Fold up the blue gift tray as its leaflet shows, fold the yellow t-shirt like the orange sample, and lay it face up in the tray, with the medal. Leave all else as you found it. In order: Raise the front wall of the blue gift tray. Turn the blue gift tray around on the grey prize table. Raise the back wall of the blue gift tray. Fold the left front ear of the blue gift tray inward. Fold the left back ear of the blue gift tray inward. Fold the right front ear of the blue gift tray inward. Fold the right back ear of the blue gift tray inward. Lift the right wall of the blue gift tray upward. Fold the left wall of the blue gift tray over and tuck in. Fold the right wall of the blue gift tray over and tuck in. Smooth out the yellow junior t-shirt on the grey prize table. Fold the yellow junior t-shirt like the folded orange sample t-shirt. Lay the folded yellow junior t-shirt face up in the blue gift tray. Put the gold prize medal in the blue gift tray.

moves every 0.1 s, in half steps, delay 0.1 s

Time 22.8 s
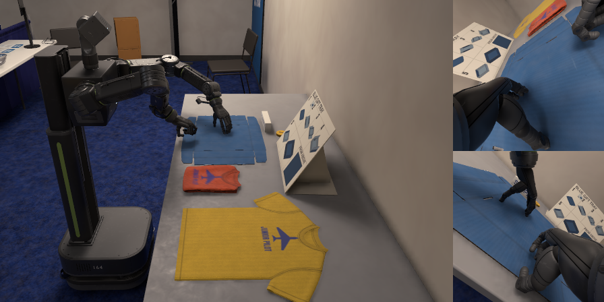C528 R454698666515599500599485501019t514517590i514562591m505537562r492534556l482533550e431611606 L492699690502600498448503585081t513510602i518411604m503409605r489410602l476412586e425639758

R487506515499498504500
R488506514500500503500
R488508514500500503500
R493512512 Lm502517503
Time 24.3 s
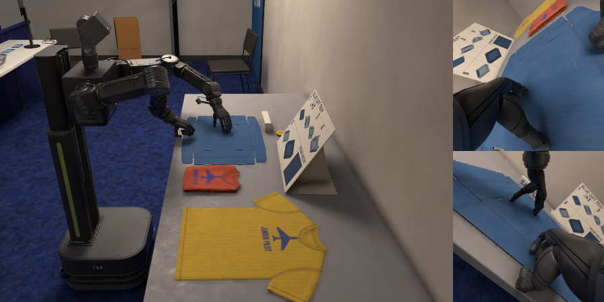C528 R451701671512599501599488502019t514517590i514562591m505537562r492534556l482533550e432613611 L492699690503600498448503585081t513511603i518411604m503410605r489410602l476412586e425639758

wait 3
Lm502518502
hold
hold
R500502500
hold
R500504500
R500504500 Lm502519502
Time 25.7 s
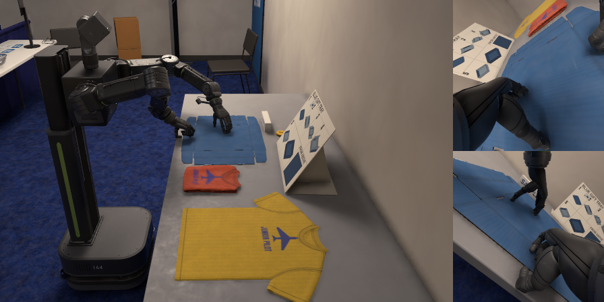C528 R451702671512599501599488502019t514517590i514562591m505537562r492534556l482533550e432614611 L492699690503600498448503585081t513511603i518411604m503410605r489410602l476412586e425639758

R500504500 Lt499495501
R500504500
R500500500t500500501
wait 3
Rt501499501
Lt498496501
hold
hold
Lt499495501m502519501
hold
R502502501t500498500
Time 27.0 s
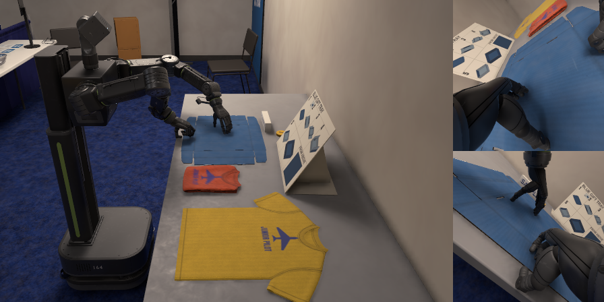C528 R451702670512599501599488502019t514517591i514562591m505537562r492534556l482533550e432614611 L492699690503600498448503585081t513511603i518411604m503410605r489410602l476412586e425639758

R503502500 Lm502519502
R504502501
R506500499
R506500499
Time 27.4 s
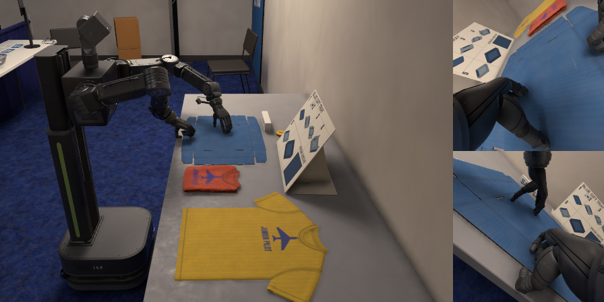C528 R452702671512599501599488502021t514516590i514562591m505537562r492534556l482533550e432614611 L492699690502600498448503585081t513510603i518411604m503410605r489410602l476412586e425639758

R507502501
Rt500501500
R506502499
R506500499
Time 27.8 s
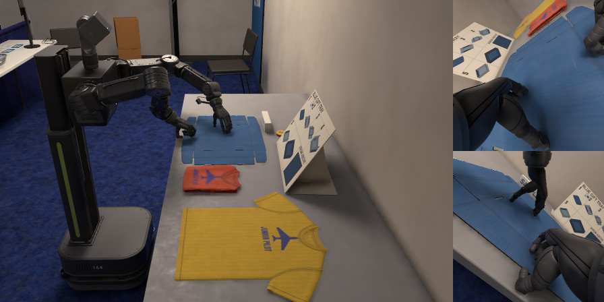C528 R453702671512599501599488502021t514516590i514562591m505537562r492534556l482533550e432614611 L492699690502600498448503585081t513510603i518411604m503410605r489410602l476412586e425639758

R506500499 Lm502520503
R507500501
R507502501t500501500
R508502499t500502500
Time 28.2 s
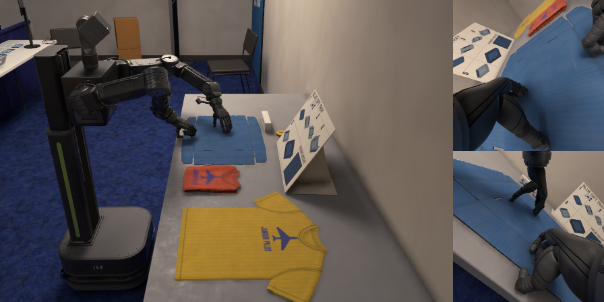C528 R453702671512599501599488502021t514515591i514562591m505537562r492534556l482533550e432614611 L492699690503600498448503585081t513510603i518411604m503410605r489410602l476412586e425639758

R508502499 Lm502521502
R510502500t500503499
R511502499t500504499
R513502500t500505499
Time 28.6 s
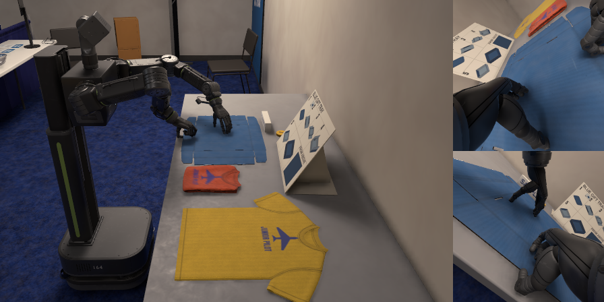C528 R454702671512599501599488503023t514514591i514562591m505537562r492534556l482533550e432614611 L492699690503600498448503585081t512510603i518411604m503410605r489410602l476412586e425639758

R501502498500500500500
R500502500t500507498
hold
Rt501507498
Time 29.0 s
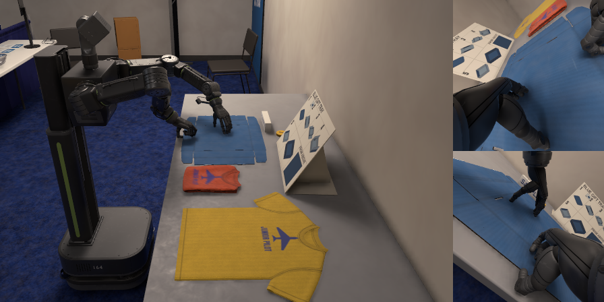C528 R454702671511599501599489503022t514515591i514562591m505537562r492534556l482533550e432614610 L492699690503600498448503585081t513510603i518411604m503410605r489410602l476412586e425639758

Rt501507498
Rt501507498
Rt501507498
Rt501508498 Lm503521502
hold
hold
hold
Lm502522501
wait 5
Lm502520502
hold
Lt500496501
hold
Rt501508499
Lm502519502
hold
hold
hold
hold
Lm502518503
hold
hold
Rt501508498
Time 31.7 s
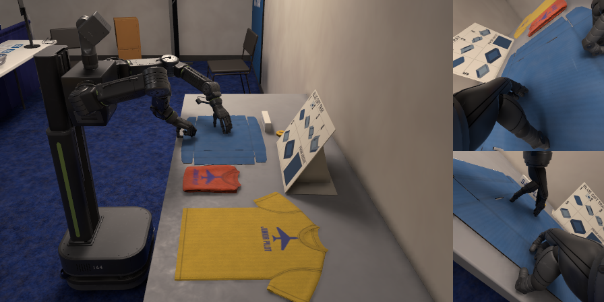C528 R453702671512599501599488503021t513516591i514562591m505537562r492534556l482533550e432614611 L492698690503600498448503585081t513510603i518411604m504411606r489410602l476412586e425639758

hold
Lt501496501m502518502
hold
hold
Lm502517502
hold
hold
Lm501517502
hold
hold
Lm501516502
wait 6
Lm502515501
hold
Rt502508499
hold
hold
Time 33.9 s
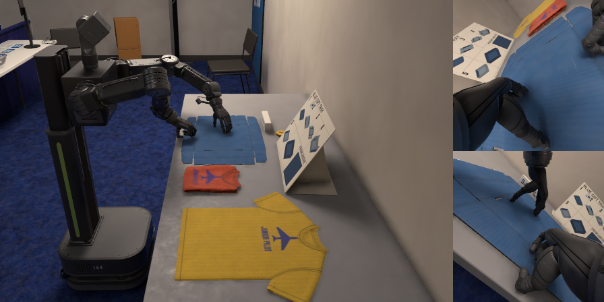C528 R453702671511599501599488503021t514516591i514562591m505537562r492534556l482533550e432614611 L492699690502600498448503585081t513510603i518411604m503411605r489410602l476412586e425639758

Lt501497500
Lm501515503
Lt502496501
L495524503
Lt502497501
Rt502508498
hold
hold
Lm502515503
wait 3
Lm501514502
hold
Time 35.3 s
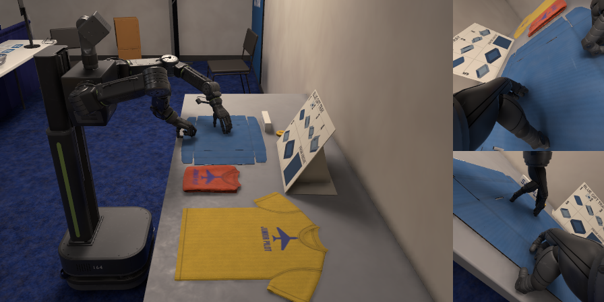C528 R453702671511599501599489503021t514516591i514562591m505537562r492534556l482533550e432614611 L492699690503600498448503585081t513510603i518411604m503410605r489410602l476412586e425639758

hold
hold
hold
hold
hold
hold
hold
hold
hold
hold
hold
hold
hold
hold
hold
Lm501513502
hold
hold
hold
Lt502497500
hold
hold
Lt503497501
hold
hold
hold
hold
hold
Lm501513503
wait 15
R506500499
R507498501 Lm501514502
hold
hold
hold
hold
hold
hold
hold
hold
hold
hold
hold
hold
R506498499t503508498
R506496499
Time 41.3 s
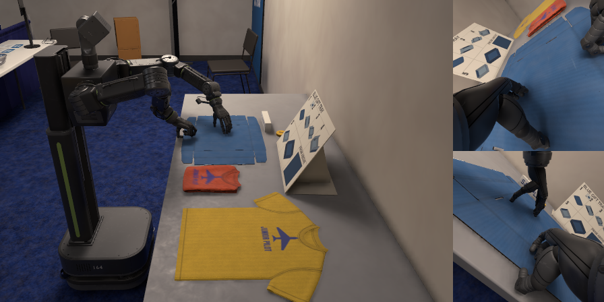C528 R453702671512599501599488503021t514515591i514562591m505537562r492534556l482533550e432614610 L492699690502600498448503585081t513510603i518411604m503410605r489410602l476412586e425639758

hold
R507494501
hold
Lm501513503
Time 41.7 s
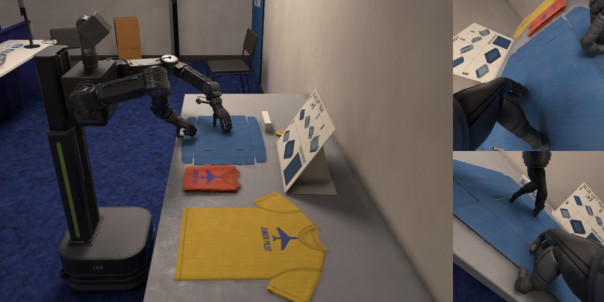C528 R453701670512599500599488503021t514515591i514562591m505537562r492534556l482533550e432614610 L492699690502600498448503585081t513510603i518411604m503410605r489410602l476412586e425639758

Rt502509497
hold
hold
hold
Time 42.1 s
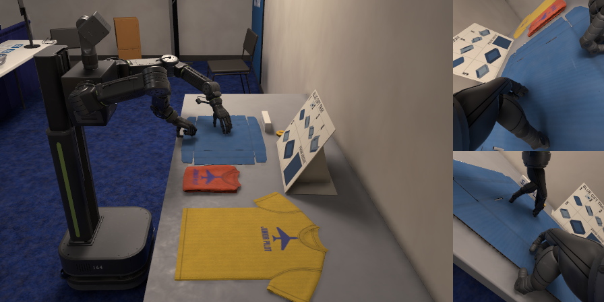C528 R454701671512599500599488503021t514515591i514562591m505537562r492534556l482533550e432614610 L491699690503600498448503585081t513509603i518411604m503410605r489410602l476412586e425639758

hold
hold
Rt502509497 Lm501513502
Rt501509497 Lt504497500
hold
hold
hold
Lt503498501
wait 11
Lt502497500
hold
Lm502513503
Rt502509498
hold
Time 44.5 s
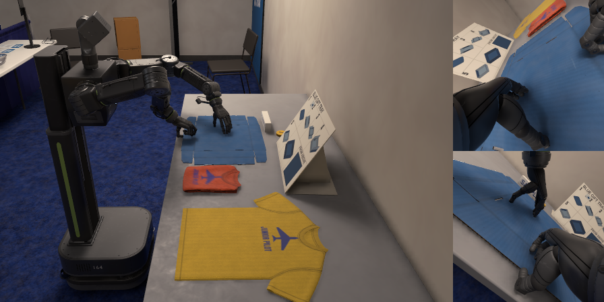C528 R453701671512599500599488503021t514515591i514562591m505537562r492534556l482533550e432614610 L491699690502600498448503585081t513509602i518411604m503410605r489410602l476412586e425639758

hold
hold
Lm501514502
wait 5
R506496499
R507492501 Lm501514502
R507488501
R507488501
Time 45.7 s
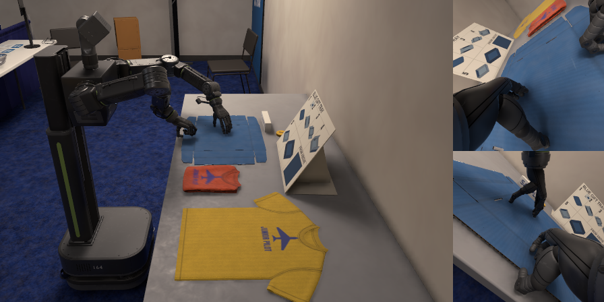C528 R454700671511599500599488503022t514515591i514562591m505537562r492534556l482533550e432613610 L491699690502600498448503585081t513509602i518411604m503410605r489410602l476412586e425639758

R507488501t502510497
R508488499
R508486499
R508486499
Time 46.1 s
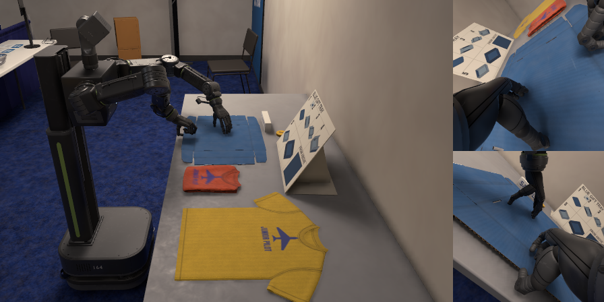C528 R454698671512599500599488503022t514515592i514562591m505537562r492534556l482533550e431612609 L491699690502600498448503585081t513509602i518411604m503410605r489410602l476412586e425639758

R510486500 Lm501515503
R510486500
R510486500
R510486500
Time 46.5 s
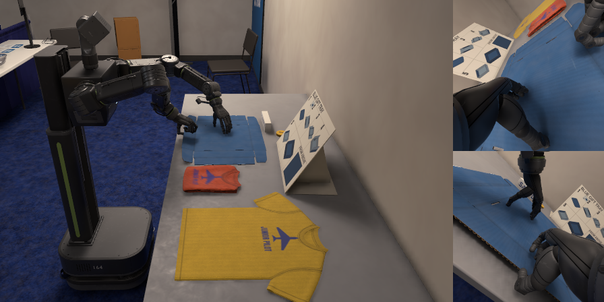C528 R454697671512599500599488503022t514515592i514562591m505537562r492534556l482533550e431611609 L491699690502600498448503585081t513509602i518411604m503410605r489410602l476412586e425639758

R510486500t502511496
R510488500
R510490500t501511496
hold
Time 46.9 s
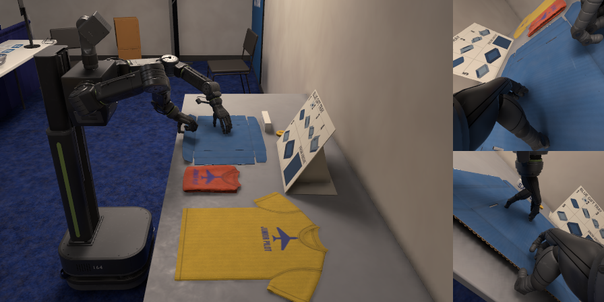C528 R455695671512599500599488503022t514515592i514562591m505537562r492534556l482533550e431610608 L491699690503600498448503585081t513509602i518411604m503410605r489410602l476412586e425639758

hold
Rt501511496
hold
hold
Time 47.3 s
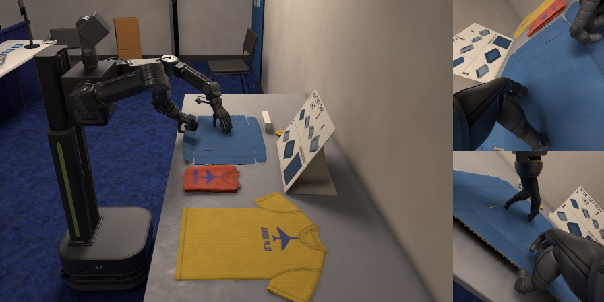C528 R455695671512599500599488503022t514515591i514562591m505537562r492534556l482533550e431610608 L491699690503600498448503585081t513509602i518411604m503410605r489410602l476412586e425639758

Lm502515502
hold
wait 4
Rt502510496
hold
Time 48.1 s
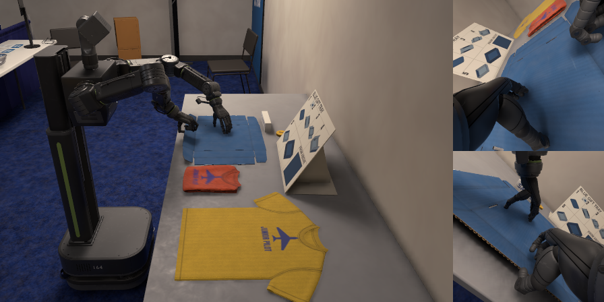C528 R455695671512599500599488503021t514515591i514562591m505537562r492534556l482533550e431610608 L492699690502600498448503585081t513509602i518411604m503410605r489410602l476412586e425639758

Lm501516502
Rt501510496
Lt503498500
hold
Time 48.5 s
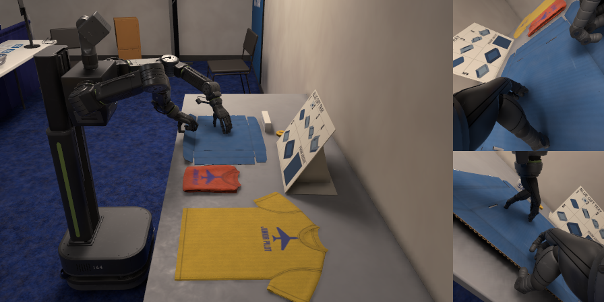C528 R455695671512599500599488503021t514516591i514562591m505537562r492534556l482533550e430610608 L492699690502600498448503585081t513509602i518411604m503410605r489410602l476412586e425639758

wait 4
Lt503497501m502515503
hold
hold
Rt501509497
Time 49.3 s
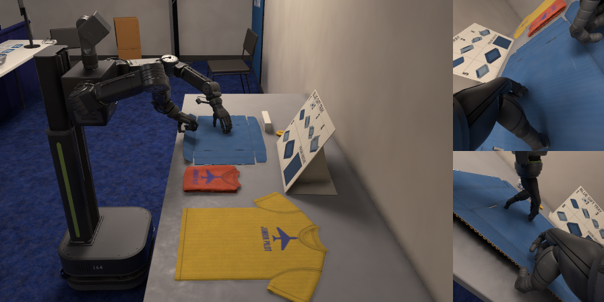C528 R455695671512599501599488503020t514517590i514562591m505537562r492534556l482533550e430609608 L492698690503600498448503585081t513509602i518411604m503410605r489410602l476412586e425639758

hold
hold
hold
hold
Lm502516502
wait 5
R508496499 Lt502498500
R510492500
R513488500
R516486500
R516486500
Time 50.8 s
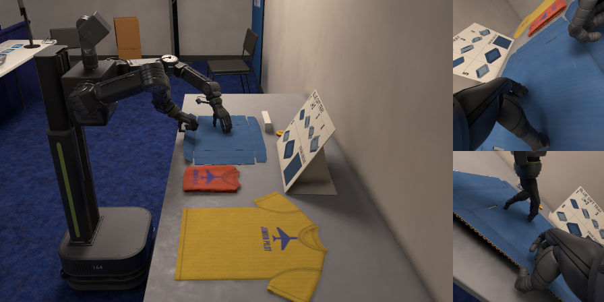C528 R456694671511599501599489503020t514517590i514562591m505537562r492534556l482533550e430609608 L492699690503600498448503585081t514509602i518411604m504410605r489410602l476412586e425639758

R517488501 Lm501515502
R517490501
R518490500t501510498
R518492500
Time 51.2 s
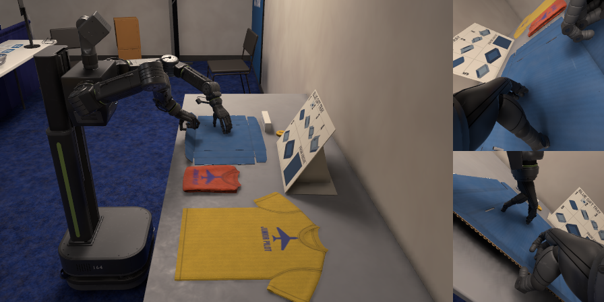C528 R458692671511599501599489503020t514517590i514562591m505537562r492534556l482533550e430608607 L492699690503600498448503585081t513509602i518411604m503410605r489410602l476412586e425639758

R518492500
R518494500
R518494500
R520496498
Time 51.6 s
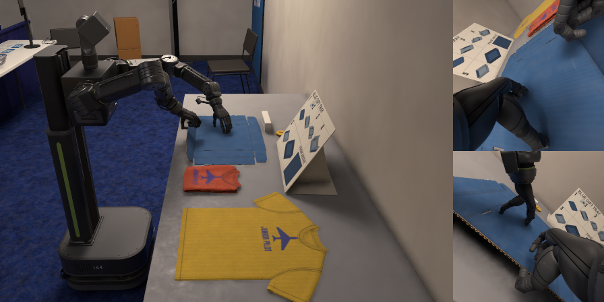C528 R459690671511599501599489503020t514517590i514562591m505537562r492534556l482533550e429607607 L491699690503600498448503585081t513509602i518411604m503410605r489410602l476412586e425639758

R520496498
R520498498 Lm502516502
R518498500 Lt503498501
R516500500t500508499
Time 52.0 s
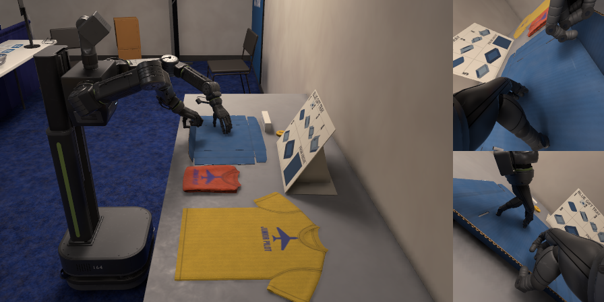C528 R461689671511599501599489503019t515518590i514562591m505537562r492534556l482533550e429607606 L491699690503600498448503585081t513509602i518411604m503410605r489410602l476412586e425639758

hold
Rt500506500 Lm502515502
Rt500505500
Rt500504500
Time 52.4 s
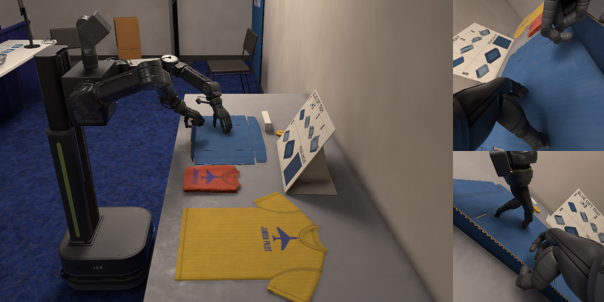C528 R463689671511599501599489503016t514520589i514562591m505537562r492534556l482533550e429607606 L492699690502600498448503585081t513509602i518411604m503411605r489410602l476412586e425639758

hold
Rt500503501
Rt500502501
Rt500501501
Rt500501501
Rt500501501
Lm502515502
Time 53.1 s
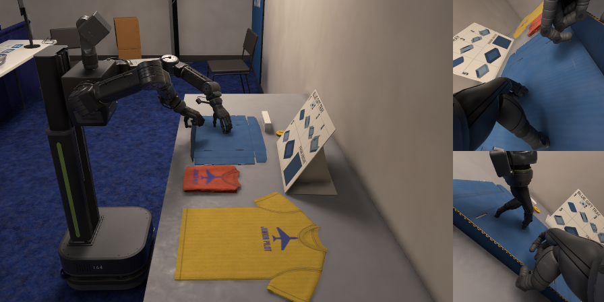C528 R463689671511599501599488503018t514519590i514562591m505537562r492534556l482533550e429607606 L492699690502600498448503585081t514509602i518411604m503410605r489410602l476412586e425639758

hold
Rt500501501
hold
Rt499501501 Lt502498500
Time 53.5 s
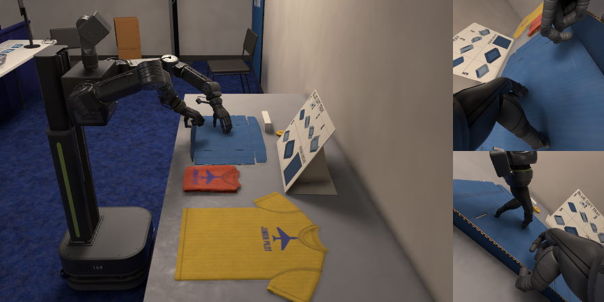C528 R463689671511599501599489503019t514518590i514562591m505537562r492534556l482533550e429607606 L492699690502600498448503585081t514509602i518411604m503410605r489410602l476412586e425639758

hold
hold
hold
Rt500503500
hold
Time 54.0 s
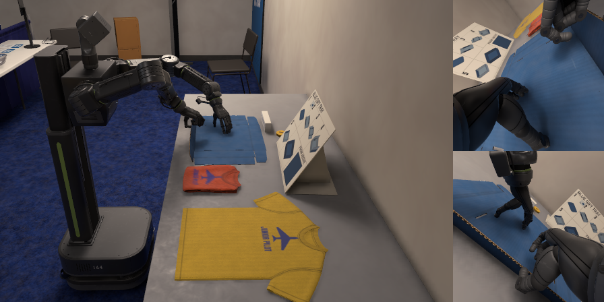C528 R463689671511599501599489503021t514516591i514562591m505537562r492534556l482533550e429607606 L492699690502600498448503585081t513509602i518411604m503410605r489410602l476412586e425639758

hold
hold
Rt500504500 Lm502515503
hold
hold
hold
hold
Rt500505500
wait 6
R510502498t501505499
R514500499 Lm502516502
R520500498t501506499
R521500499
